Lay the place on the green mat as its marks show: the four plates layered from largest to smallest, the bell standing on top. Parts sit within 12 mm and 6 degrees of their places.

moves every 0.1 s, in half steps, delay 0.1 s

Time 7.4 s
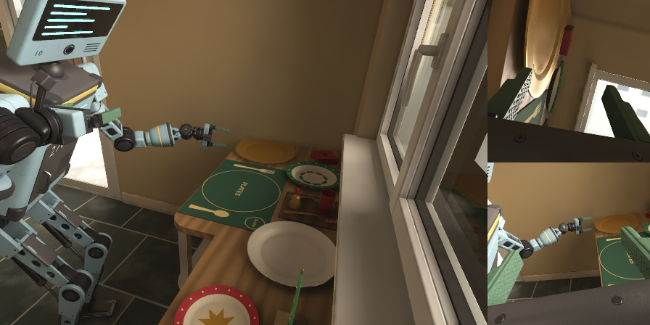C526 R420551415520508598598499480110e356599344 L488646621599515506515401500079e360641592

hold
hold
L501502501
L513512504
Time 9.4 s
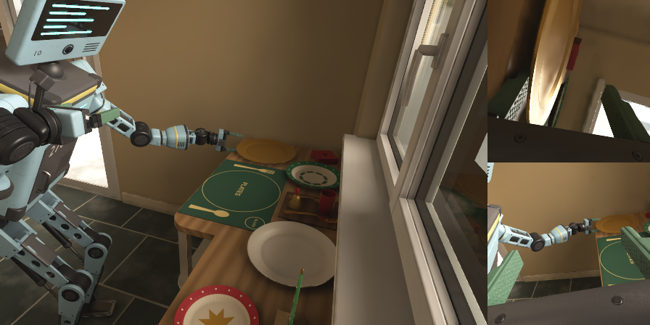C526 R420551415520508598598499480110e356599344 L505654625598517508517402502077e382632588

L504498498500500497460
L500494500501500499460
L497498500500500500460
hold
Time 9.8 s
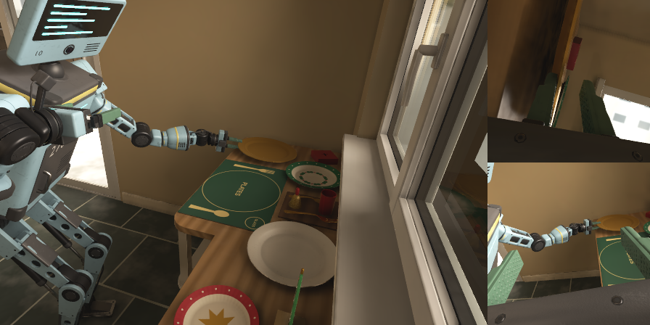C526 R420551415520508598598499480110e356599344 L506655624598517508517401502019e383633587

hold
L500498500
hold
hold
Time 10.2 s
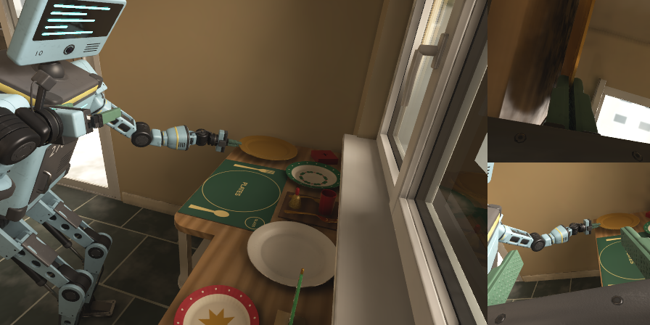C526 R420551415520508598598499480110e356599344 L506655624598518508518402503003e383632588

hold
hold
L499494499
L497492497
hold
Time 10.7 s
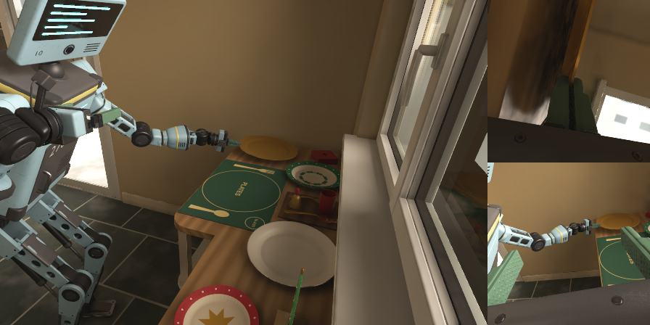C526 R420551415520508598598499480110e356599344 L506655624598518508518402503003e383632588

hold
hold
L495474493500502497500
L492452485501504496500
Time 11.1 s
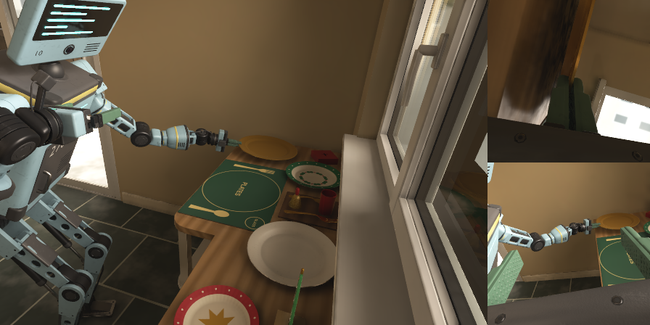C526 R420551415520508598598499480110e356599344 L506655624598518508518402503003e381632589

L487450464501508496500
L483464441500514497500
L480474422499524499500
L475482412500532497500
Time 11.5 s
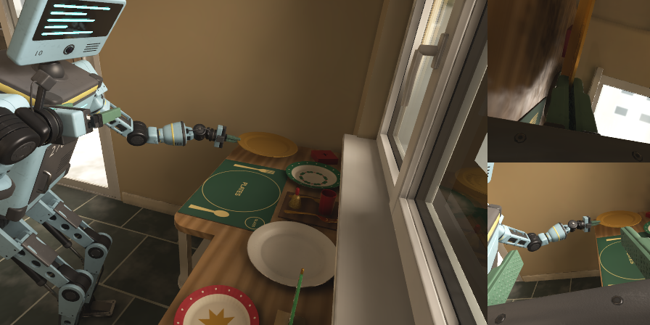C526 R420551415520508598598499480110e356599344 L503646615598518500518402501003e374634593

L472492409500534497500e473514497
L472498412500534497500e481514491
R500500500 L474498413499534499500e486512492
L474500413499534499500
